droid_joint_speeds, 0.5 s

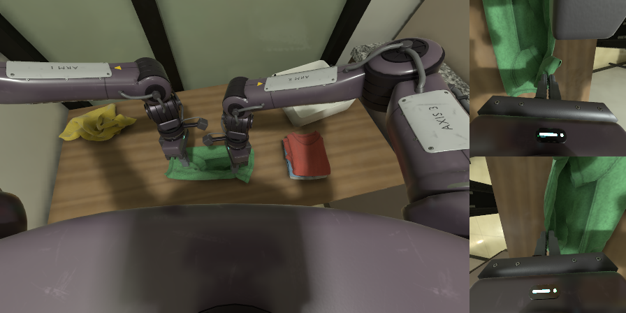R joints 85 11 -113 90 -66 13 63, 366 3 59, -30 6 -95, 92 28 -27, 4. L joints 94 42 -114 108 -71 12 65, 371 162 106, -27 -8 -96, -96 0 28, 3. Torso joints 762. Base. Head 0 64. Camera 118 1 672, 43 0 -90, 0 -100 0

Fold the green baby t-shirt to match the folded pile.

[-0.01, 0.06, 0.01, 0.33, 0.03, -0.42, 0.40, 0.94, -0.05, 0.18, 0.02, 0.46, 0.03, -0.40, 0.57, 0.95, 0.000, 0.000, 0.000, 0.000, 0.00, 0.00]
